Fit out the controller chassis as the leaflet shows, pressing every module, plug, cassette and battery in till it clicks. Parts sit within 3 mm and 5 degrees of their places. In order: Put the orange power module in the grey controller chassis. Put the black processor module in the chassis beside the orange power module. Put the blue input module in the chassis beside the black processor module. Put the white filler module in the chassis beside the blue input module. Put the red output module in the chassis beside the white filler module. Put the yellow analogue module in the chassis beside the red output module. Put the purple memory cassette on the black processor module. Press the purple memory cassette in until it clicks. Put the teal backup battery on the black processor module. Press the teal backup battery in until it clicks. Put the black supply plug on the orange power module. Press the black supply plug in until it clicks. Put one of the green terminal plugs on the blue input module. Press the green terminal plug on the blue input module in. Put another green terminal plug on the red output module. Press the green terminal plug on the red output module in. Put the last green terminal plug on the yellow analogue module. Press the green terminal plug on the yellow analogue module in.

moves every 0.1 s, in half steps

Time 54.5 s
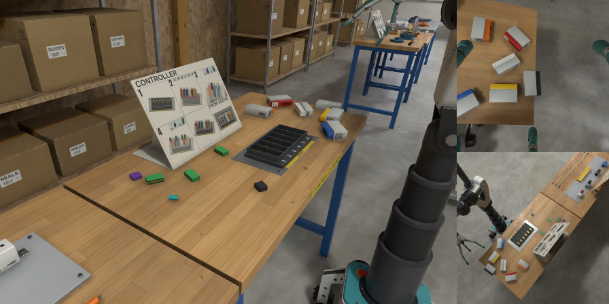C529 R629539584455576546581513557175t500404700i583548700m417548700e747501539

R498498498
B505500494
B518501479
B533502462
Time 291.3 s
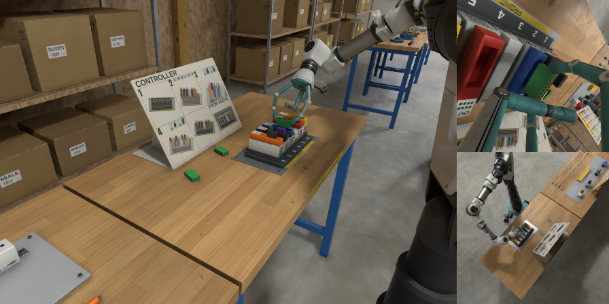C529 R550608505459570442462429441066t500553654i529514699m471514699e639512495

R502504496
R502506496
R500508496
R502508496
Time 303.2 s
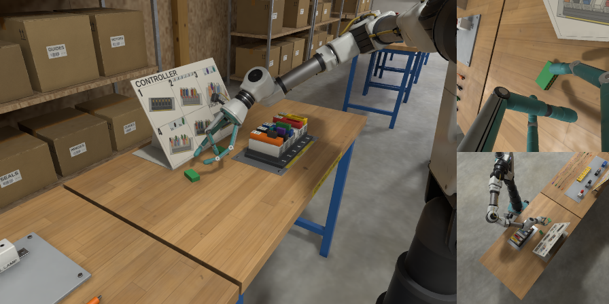C529 R478617461437564456553577536067t500553654i530517699m471516699e605533500

Ri506504500m493505500
Rm495503500
hold
hold
R494510494
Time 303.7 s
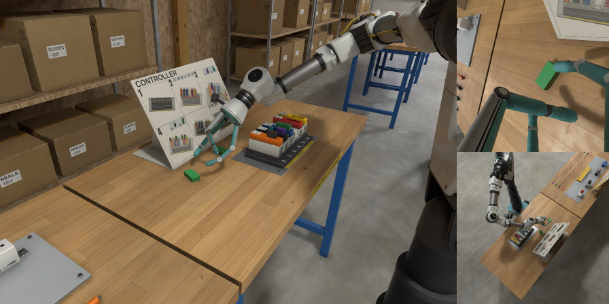C529 R478617461437564456553577536076t500553654i534520699m466520699e605533500

R487524487502498500500
R479538483
R477544481
R479542481
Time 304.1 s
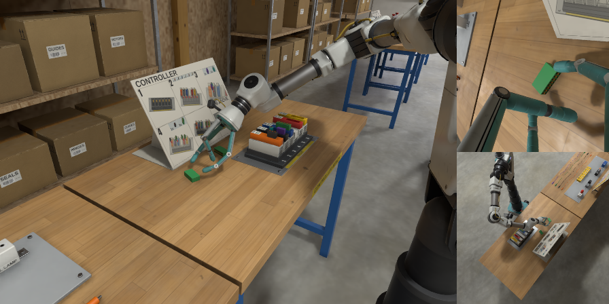C529 R475623459438564456553576537076t500553654i534520699m465520699e601538499

R483534483
R489524487
R492514492
hold
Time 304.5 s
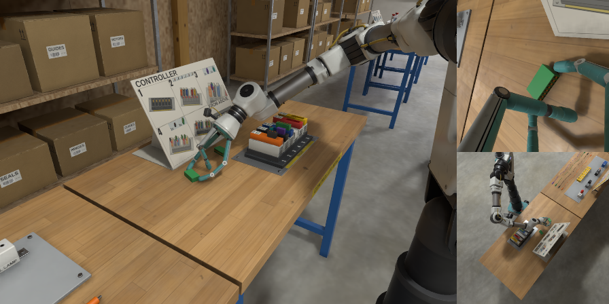C529 R473628457438564456553576537076t500553654i534520699m465520699e598542497

hold
hold
Ri493496500m507496500
Ri491494499m510495499
Ri489494498m511494498
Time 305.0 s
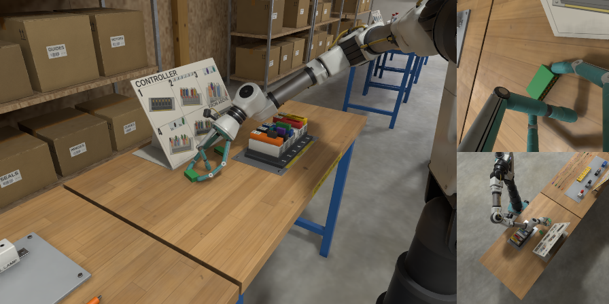C529 R472629457438564456553576537069t500553654i530517699m470517699e598542497

Ri489494498m511494498
Ri489496498m511495498
Rm511497498
Ri490499498m511499498
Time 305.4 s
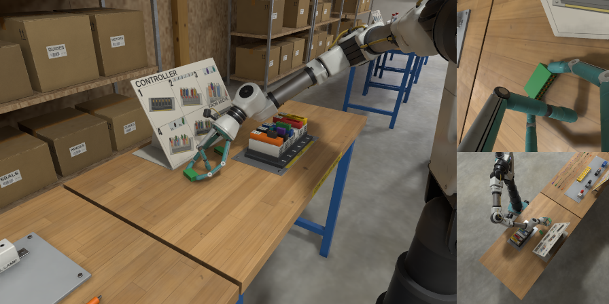C529 R472629457438564456553576537066t500553654i529514699m471513699e598542497

Rm510500498
hold
hold
R506476500
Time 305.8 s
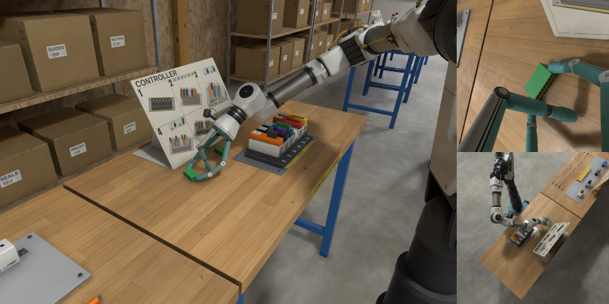C529 R472628457438564456553576537066t500553654i529514699m471515699e598542497

R512454505
R529430518
R550420533498502498500
R572416548489512489500
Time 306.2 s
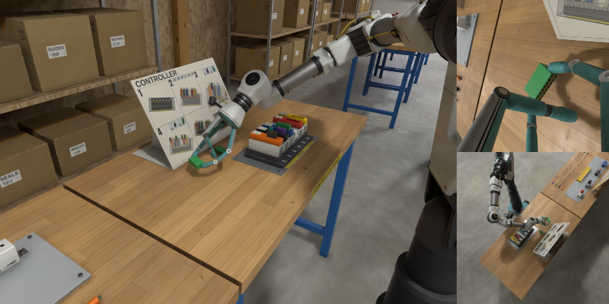C529 R478617461438565456553576536066t500553654i529514699m471515699e603535499

R585420558477522481500
R587430561465532470500
R585442558460538466500
R577452556458540462500
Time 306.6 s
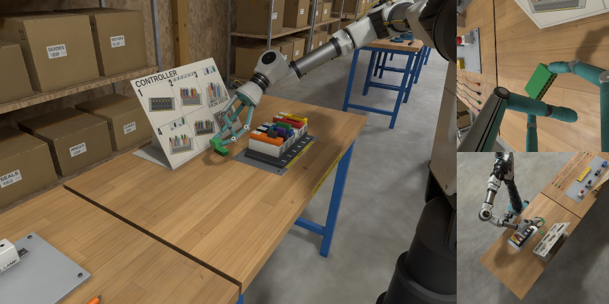C529 R493606472440566455571570510066t500553654i529514699m471515699e617523500

R575462552458542460500
R572466550460544460500
R570470550460544460500
R568474548460546460500
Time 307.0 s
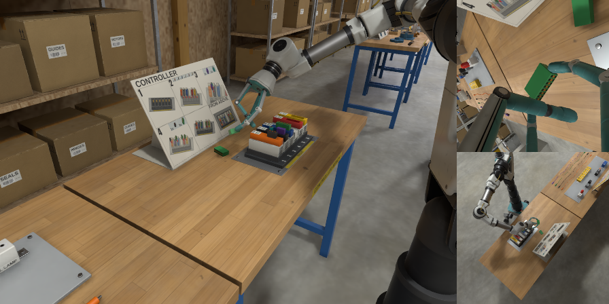C529 R505601481444569454583550474066t500553654i529514699m471515699e626514499

R566476547460546458500
R566480545460546458500e532474492
R564480545462546458500
R564482543462548458500
